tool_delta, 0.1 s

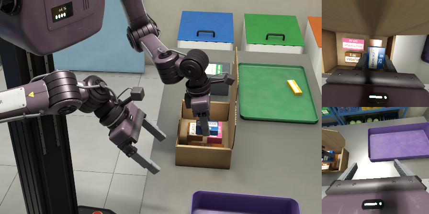R -8 715 875, 70 71 -8, -12 0 -99, 110. L 135 834 1139, 21 98 -2, -10 0 -99, 48. Base. Camera 944, 0 56 83, 100 0 0

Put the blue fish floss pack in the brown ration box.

R500501501 L492499534500500500491 B500500500
